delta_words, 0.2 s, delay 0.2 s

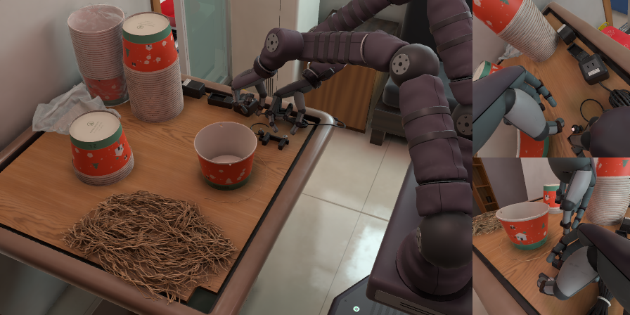R 119 1010 1195, -16 75 -64, -99 -13 9, 17, tips 15 18 139, 15 66 141, 6 35 80, -9 32 70, -23 32 63. L 26 970 1231, 6 99 -12, 91 -10 -39, 11, tips 15 -22 139, 15 -61 141, 7 -35 80, -9 -32 70, -22 -32 63. Camera 1070, -1 68 73, 100 2 0

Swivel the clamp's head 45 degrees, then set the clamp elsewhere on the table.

R right 3 down 16 near 1 tipaway 0 open 1t500500500i500500500m500500500r500500499l500500499 L right 8 down 8 near 5 open 1t500500500i500500500m500500500r500500500l500500500
